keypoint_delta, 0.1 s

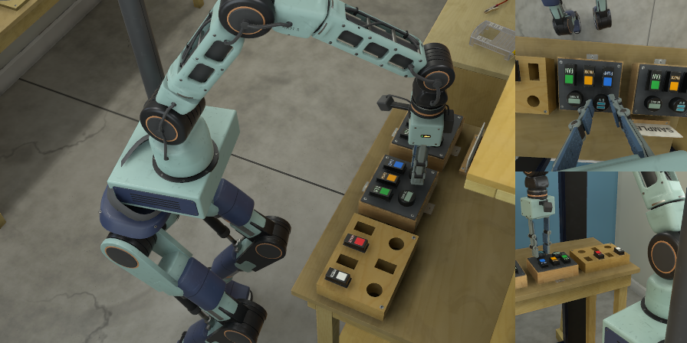R 239 1081 879, 0 100 0, 16 0 99, 34. Camera 1165, -7 77 64, 100 9 0

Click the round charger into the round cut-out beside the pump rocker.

R500508500506500534494500466
